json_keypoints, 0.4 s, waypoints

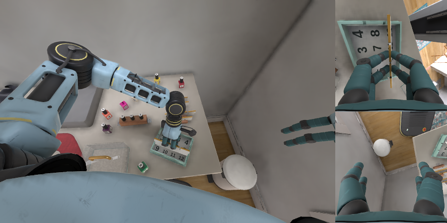R 321 -365 296, 0 0 -100, 0 100 0, 112, tips 19 -66 131, 19 66 131, -19 66 131, -19 -66 131. L 294 24 75, -35 -1 -94, -92 19 34, 0, tips 19 4 130, 19 -9 131, -19 -8 130, -19 6 130. Base. Camera 120 -13 641, 51 14 -85, 23 -97 -2
{"right": {"points": [321.4, -365.0, 415.5, 321.2, -430.7, 295.4, 321.1, -299.0, 295.7], "thumb": [18.6, -65.9, 131.1], "index": [18.6, 65.8, 131.2], "middle": [-18.6, 65.8, 131.2], "ring": [-18.6, -65.8, 131.2]}, "left": {"points": [336.6, 25.8, 187.2, 285.3, 26.0, 78.2, 303.7, 22.1, 71.4], "thumb": [18.6, 4.4, 130.0], "index": [18.6, -8.7, 130.6], "middle": [-18.6, -7.6, 130.4], "ring": [-18.6, 5.6, 130.0]}, "base": [0.0, 0.0, 0.000]}

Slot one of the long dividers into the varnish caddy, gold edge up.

{"right": {"points": [321.1, -365.4, 415.4, 321.1, -430.8, 295.1, 320.8, -299.1, 295.6], "thumb": [18.6, -65.8, 131.2], "index": [18.6, 65.7, 131.2], "middle": [-18.6, 65.7, 131.2], "ring": [-18.6, -65.7, 131.2]}, "left": {"points": [336.4, 25.2, 182.3, 286.0, 29.6, 73.0, 304.4, 26.0, 66.2], "thumb": [18.6, -23.6, 109.7], "index": [18.6, 32.3, 95.6], "middle": [-18.6, 32.4, 96.8], "ring": [-18.6, -31.4, 98.0]}, "base": [-0.1, -0.1, 0.000]}
